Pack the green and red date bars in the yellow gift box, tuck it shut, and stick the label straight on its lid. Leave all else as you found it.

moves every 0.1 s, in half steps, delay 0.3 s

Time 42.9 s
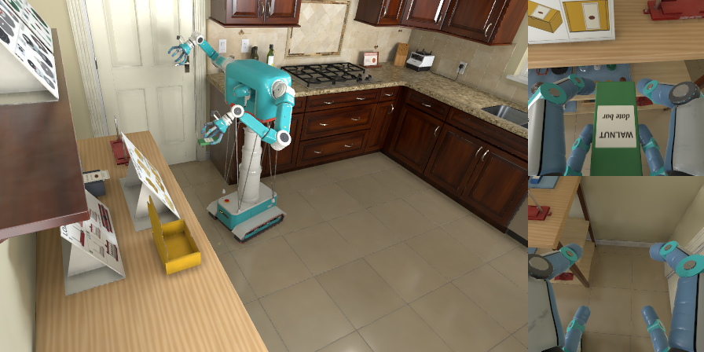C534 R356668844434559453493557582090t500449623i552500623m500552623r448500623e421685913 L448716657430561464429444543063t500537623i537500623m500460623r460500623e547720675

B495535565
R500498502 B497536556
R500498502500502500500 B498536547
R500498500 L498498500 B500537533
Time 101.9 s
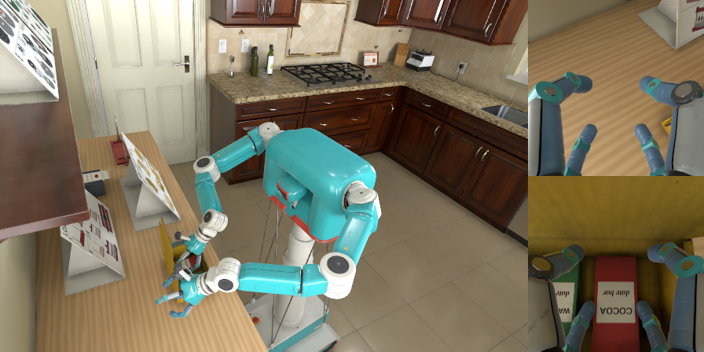C534 R445748464444579473519544588078t500450623i550500623m500541623r459500623e457699549 L451718405421561506462444574066t500540623i540500623m500460623r461500623e565678402

Rm500496500r503500500
Rm500497500r502500500
Rm500499500r501500500
Rm500501500r499500500
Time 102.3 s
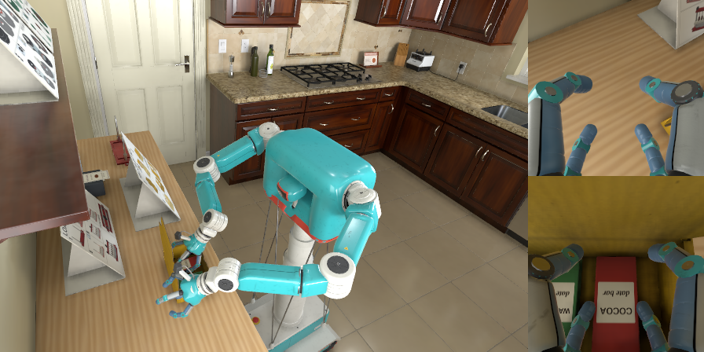C534 R445748464444579473519544588079t500450623i550500623m500542623r458500623e457699549 L451718405421561506462444574066t500540623i540500623m500460623r461500623e565678401

Rm500502500r498500500
Rm500503500r497500500
Rm500504500r496500500
Rm500506500r494500500
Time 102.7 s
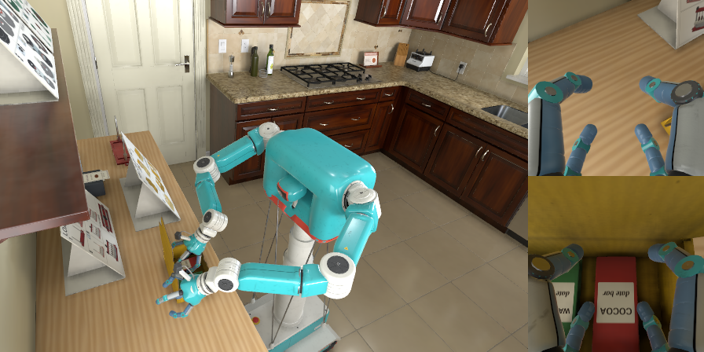C534 R445748464444579473519544588081t500450623i550500623m500543623r456500623e457699549 L451718405421561506462444574066t500540623i540500623m500460623r461500623e565678401

Rm500505500
Rm500504500
hold
Rr499500500
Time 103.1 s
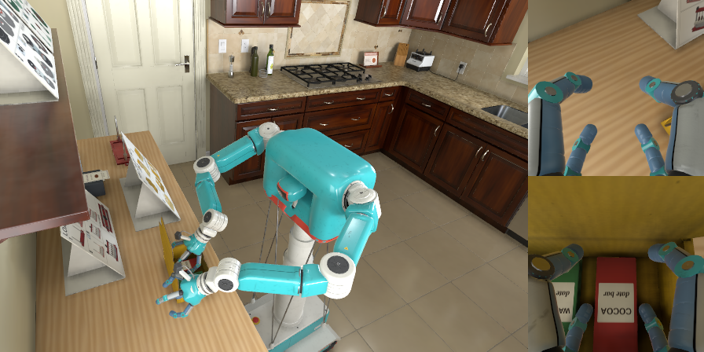C534 R445748464444579473519544588086t500450623i550500623m500549623r451500623e457699549 L451718405421561506462444574066t500540623i540500623m500460623r461500623e565678402

hold
hold
R509452505 L501498503500502500500
R515408510t500504500i496500500m500496500r504500500 L499496502
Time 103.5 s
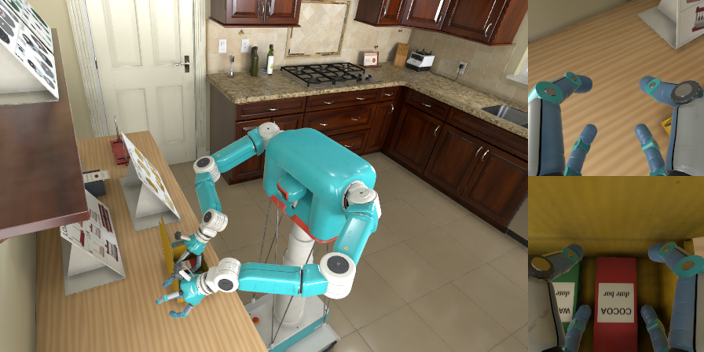C534 R445748464444579473519544588088t500450623i550500623m500550623r450500623e457699549 L451718405421561506462444574066t500540623i540500623m500460623r461500623e565678402

R527396518t500507500i494500500m500493500r507500500 L499496502500502500500
R529406531499496502500t500504500i494500500 L498496504500502500500
R502422553496484507500t500501500i498500500m500497500r502500500 L498498504500502500500
R468442571495474511500t500504500i495500500m500495500r505500500 L498496504500502500500
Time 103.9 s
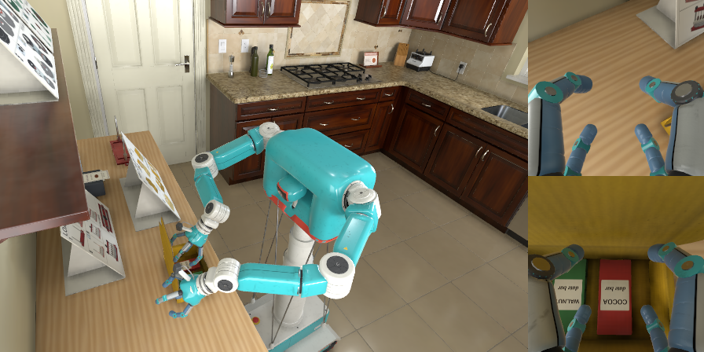C534 R448733466444579473519544588082t500453623i547500623m500548623r452500623e454692549 L450718405421561507463444574066t500540623i540500623m500460623r461500623e565679402

R448454579495470511500i495500500m500495500r505500500
R439456574495468511500t500505500 L500496504500502500500
R429460567495468511500i495500499m500495499r505500499 L501496503500502500500
R420466560495468511500t500508499i488500498m500488498r512500498 L499498502500502500500
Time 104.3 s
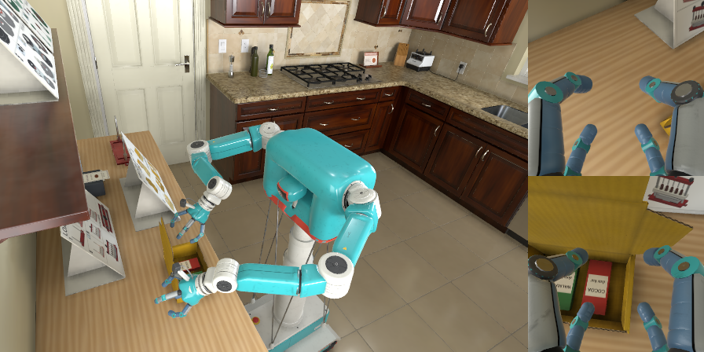C534 R443719480445573460500548588072t500457623i542500623m500542623r458500623e445685568 L450718406422561508464444575066t500540623i540500623m500460623r461500623e564679402

R412480545492468507500t500501500i499500500m500500501r500500501
R406494526490468506500i503500501m500503501r497500501 L499498502500502500500
R409518498489474503500
R422538476490480502500i503500500 L499498502500502500500
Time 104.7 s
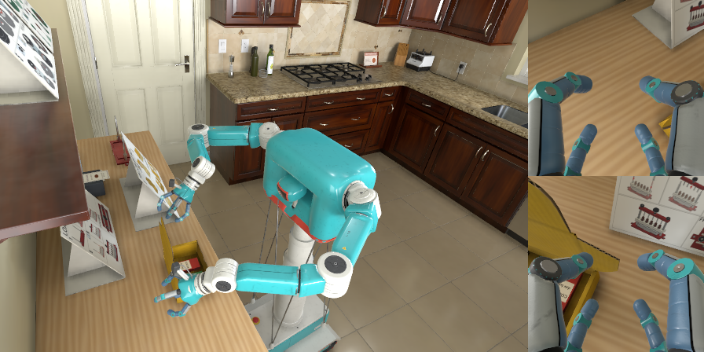C534 R425712492451566444475551582058t500463623i534500622m500534622r466500622e443680594 L449718406422562509465444575066t500540623i540500623m500460623r461500623e564679402

R456528480
R488506494 L502496501
hold
hold
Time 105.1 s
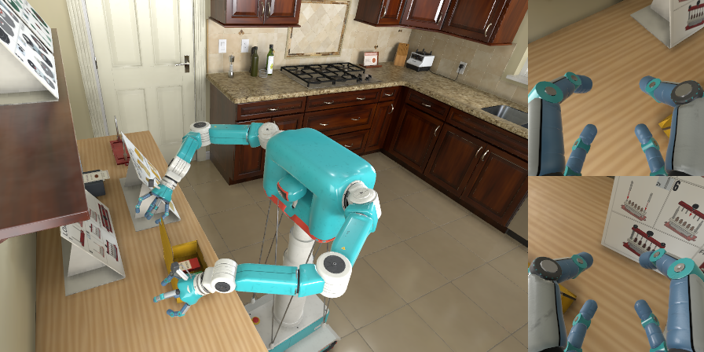C534 R409717490459562433463556574066t500461623i539500623m500539623r461500623e444682597 L449718406422562510466444576066t500540623i540500623m500460623r461500623e563680403

R502498501
hold
R504498502
R504498500
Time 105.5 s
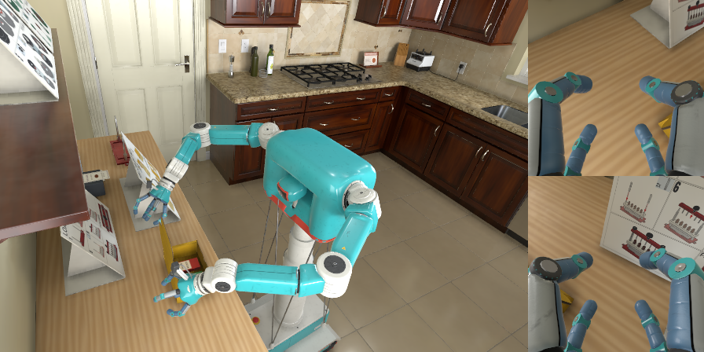C534 R409717489458561433462556574066t500461623i540500623m500540623r460500623e444682597 L449718406422562510466444576066t500540623i540500623m500460623r461500623e563679403

hold
hold
hold
hold
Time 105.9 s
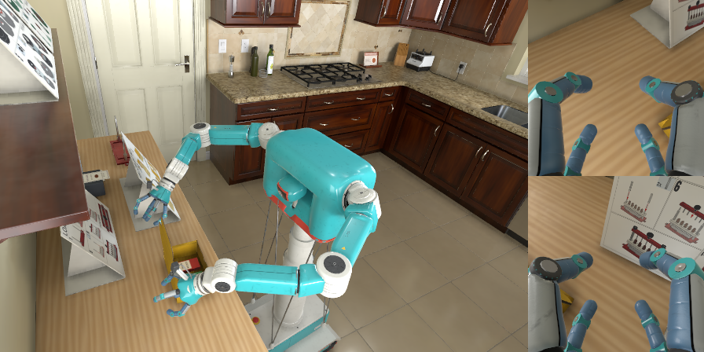C534 R409717489458561433462556574066t500461623i540500623m500540623r460500623e444683596 L449718406422562510466444576066t500540623i540500623m500460623r461500623e563679403

R507494486500498500500 L493494519
R513490471 L487492534
R516492477500498500500 L492494534500498500500
R522494489 L503496529
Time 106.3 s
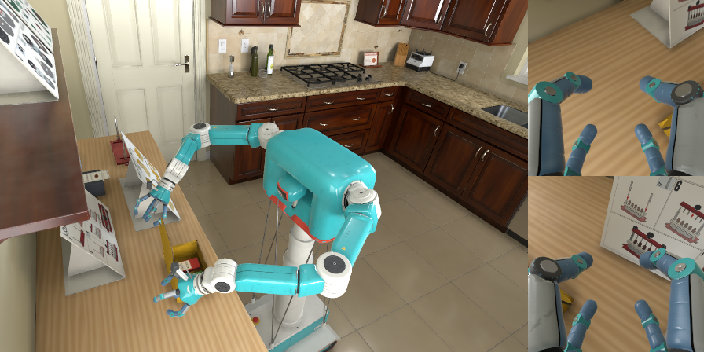C534 R410717488459561433462556574066t500461623i540500623m500540623r460500623e444683595 L448717407422562510466444576066t500540623i540500623m500460623r461500623e563679403

R524494497 L512494524
R529494497 L513494527r498500500
R534496495496502498500r496500500 L514496530r495500500
R538496492494504495500r493500501 L514496534505498503500r492500500
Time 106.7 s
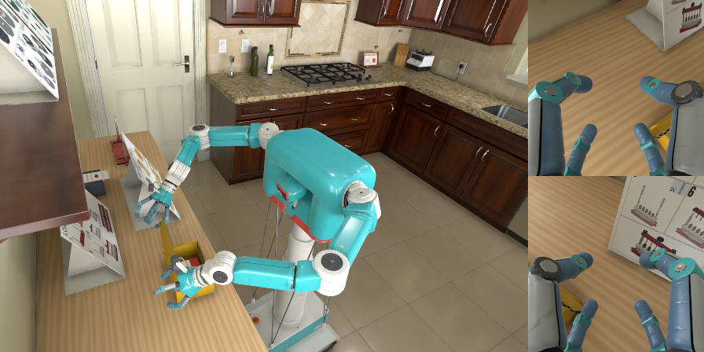C534 R413717485459562433461555574066t500461623i540500623m500540623r464500623e443683593 L449717413422562509465445576066t500540623i540500623m500460623r464500623e563678403

R542496488491506491500r490500501 L514496543511494501500r490500501
R548496482489510487500r487500502 L512496551518490500500r487500502
R551496475484514483500r482500502 L505498561526484502500r483500503
R546500472482520477500r479500503 L500502556529478501500r481500503
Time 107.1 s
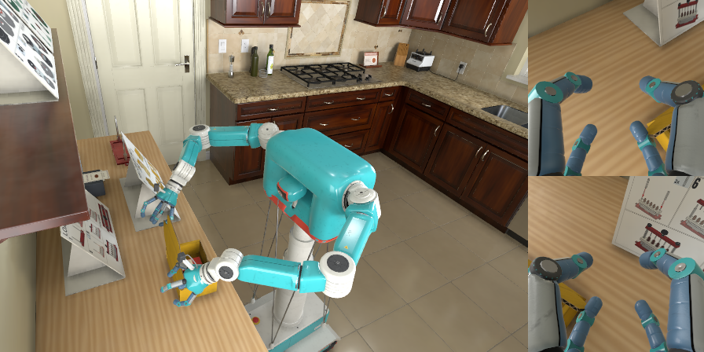C534 R418717487459563434465556575066t500461623i540500623m500540623r472500621e444685594 L453718415423563508463445575066t500540623i540500623m500460623r471500621e566677401

R531508480485524477500r486500501 L503508533528476499500r488500500e494514504
R521506481486520479500 L499508529524480497500r492500500
R504502500496506494500 L502502505508494497500r495500500
R487494520506492510500r497500500 L507494479490508502500t500497500i496500500m500504500r503500500
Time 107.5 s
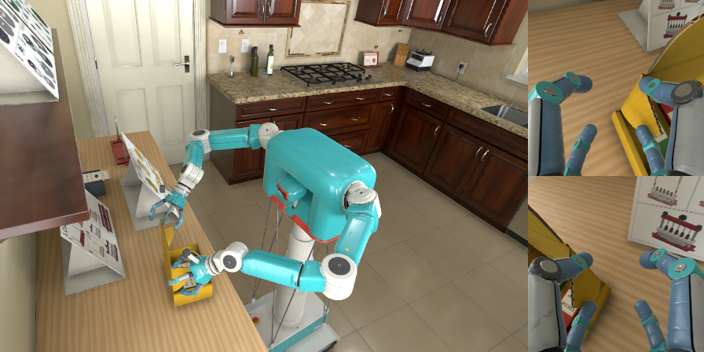C534 R427718482460562432484568572066t500461623i540500623m500540623r456500624e445691590 L454719425421561510454432557066t500540623i540500623m500460623r456500624e566680401

R481488528509484518500r499500500 L511490465480514503500t500492499i489500499m500511499r513500499
R479484527511482519500r502500500e495466531 L511490465479516501500t500493499i491500499m500509499r512500499
R476458526513484518500r503500500e493448523 L507492477487510500500t500493499i493500499m500508499r510500499
R476426521513486518500r506500500e493438514 L505496489494502499500t500504501i507500501m500493501r498500500
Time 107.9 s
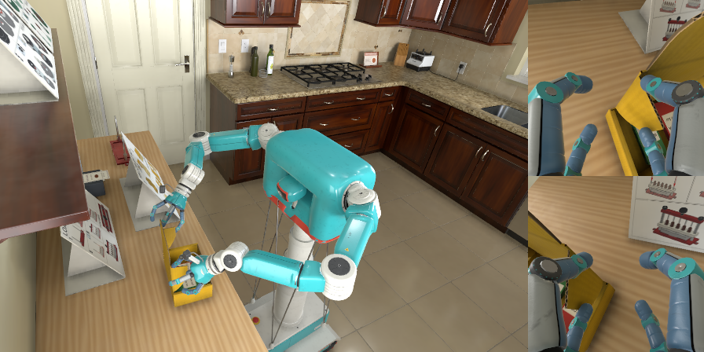C534 R425718485460561432480566572066t500461623i540500623m500540623r453500624e444690593 L455718423421561510456434560061t500538623i537500623m500464623r457500623e567679400

R484408510510498512500r506500499e493438496 L506496496496498498500t500506501m500491501
R490402497507510504500 L506494496
R495404488507518499500 L505496494499498497500
R502404479506524496500 L505496494497498496500
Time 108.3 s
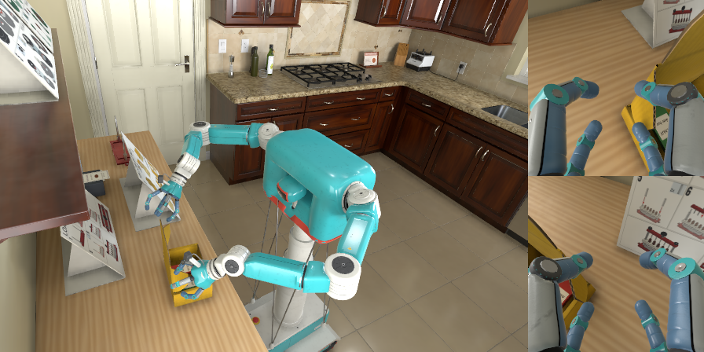C534 R420704488457562434466557575066t500461623i540500623m500540623r457500624e443677596 L456718419422562508458438566059t500537623i536500623m500465623r463500623e569677400

R512420459506528496500r501500500 L506496496
R519440438506530496500 L506496496498498499500
R525468421505530496500 L505496494497498496500
R530492412502526496500 L505496494497498496500
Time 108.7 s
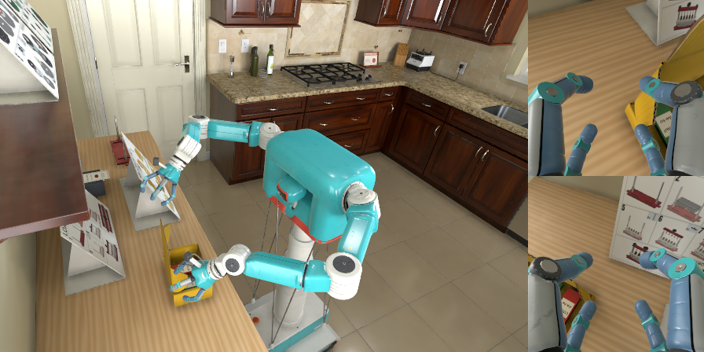C534 R420685483449566445480553582066t500460623i540500623m500540623r459500623e442666583 L457718418423564507456440567066t500540623i539500623m500461623r461500623e569676400

R531502410501524498500 L505496496
R531504410503524499500 L506496496498498499500
R533504409503524499500 L507496495497498496500
R531504415501524498500 L505496496
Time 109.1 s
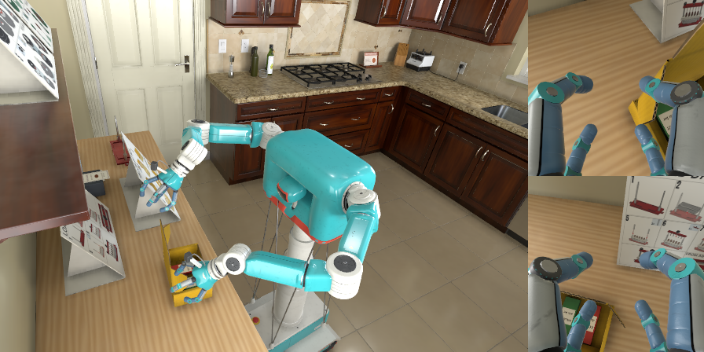C534 R426683465442570458500551586066t500460623i540500623m500540623r460500623e448662557 L458718417425566505454442567066t500540623i539500623m500461623r461500623e569675399

R518500451501514498500
L502496501
hold
hold
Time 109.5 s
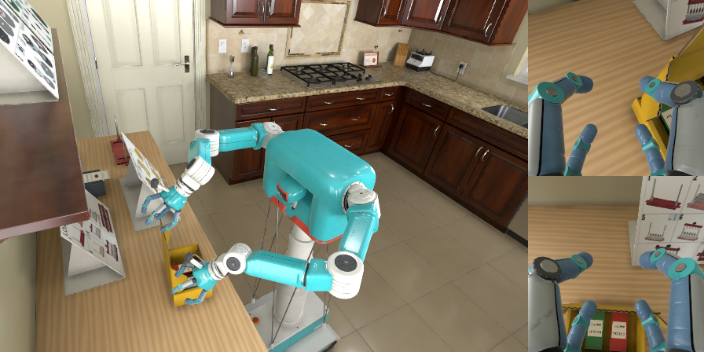C534 R431684448438572470514549586066t500460623i540500623m500540623r460500623e461660535 L459718415426567503452444567066t500540623i539500623m500461623r461500623e569675399

R504520493499504502500
R508538488499508502500
R521534498500506500500
R533518510
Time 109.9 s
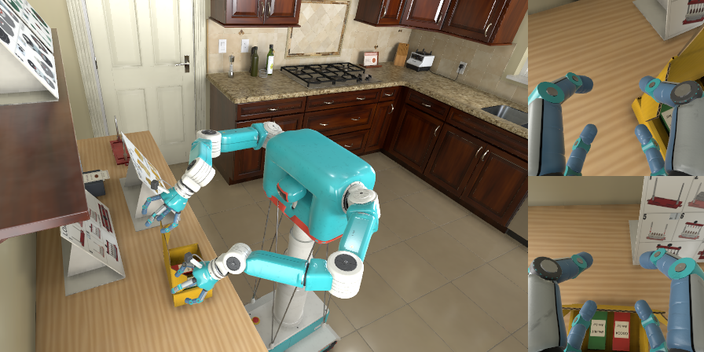C534 R431686448437572470515549586066t500460623i540500623m500540623r460500623e461661535 L459717416426567503452444567066t500540623i539500623m500461623r461500623e570674399

R543512518501502498500
R545514521502502496500
R547518522503500495500r496500501
R547520522
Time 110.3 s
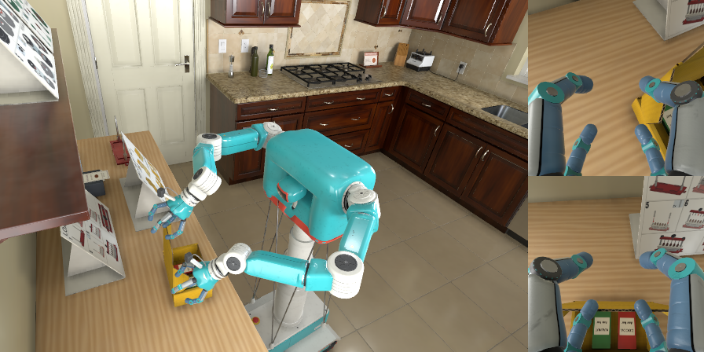C534 R438691449436572472518550585065t500460623i540500623m500538623r463500622e461663534 L459717416426567503452444567066t500540623i539500623m500461623r461500623e570674399

R547526522m500503500
R544534520r494500502
R536544517m500503500
R525550513503500499500m500503501r494500502
